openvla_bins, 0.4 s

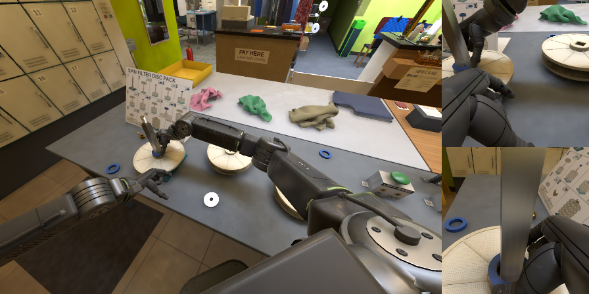R -264 12 617, -44 83 34, -65 -56 52, 30, tips 14 9 104, 12 64 105, 5 38 52, -9 36 47, -18 35 43. L -182 130 503, 57 52 63, 10 72 -69, 50, tips 13 4 105, 13 -82 105, 5 -36 62, -8 -33 55, -18 -33 50. Base. Head -21 46. Camera 539, 0 -69 -72

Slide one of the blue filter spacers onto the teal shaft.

128 128 128 128 128 128 47 127 125 129 128 131 128 128 128 128 128 128 128 128 128 128 128 128 128 128 128 128 159 128 128 128 128 128 128 128 128 128 128 128 128 128 128 128 128 128 128 128 128
